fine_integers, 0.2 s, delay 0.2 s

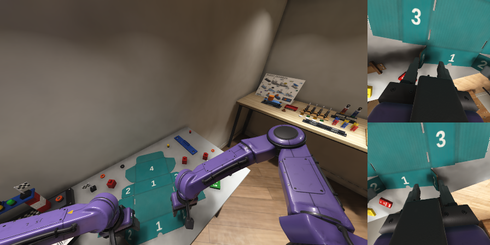R 334 -77 75, 1 15 -99, 1 -99 -15, 49. L 332 130 75, 1 -15 -99, 1 -99 15, 48. Base. Camera 129 -27 689, 78 -24 -58, -30 -95 0
33354,-7701,7487,-29923,-160,-114,4854,33183,13020,7502,29951,120,119,4843,0,0,0

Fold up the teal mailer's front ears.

33310,-3875,5900,-27960,-163,20,2412,33190,9280,5904,27973,111,-19,2505,-7,0,1
